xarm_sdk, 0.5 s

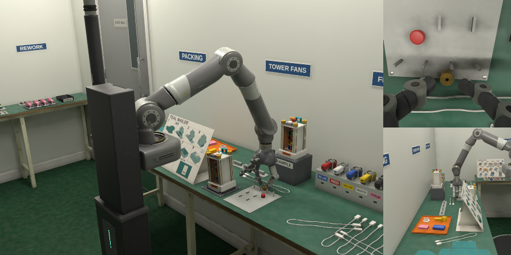R 598 -145 46, 0 0 -100, -1 100 0, 31, tips 0 -28 176, 30 125 157, 0 26 178, -30 124 157. Base. Camera -709 -1259 881, 59 75 -31, 78 -63 -4
arm.set_servo_cartesian([598.2, -144.5, 45.8, 179.9, -0.2, -179.7])
arm.set_gripper_position(171)
arm.move_thumb(0.0, -28.2, 176.1)
arm.move_index(30.3, 124.8, 156.7)
arm.move_middle(0.0, 25.8, 178.1)
arm.move_ring(-30.3, 124.4, 156.9)
base.move(0.0, 0.0, 0.0)

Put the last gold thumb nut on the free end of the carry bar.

arm.set_servo_cartesian([598.7, -144.8, 28.7, 179.9, -0.1, -179.6])
arm.set_gripper_position(172)
arm.move_thumb(0.0, -28.3, 176.0)
arm.move_index(30.3, 124.6, 157.3)
arm.move_middle(0.0, 25.9, 178.0)
arm.move_ring(-30.3, 124.7, 156.6)
base.move(-0.2, 0.0, 0.0)
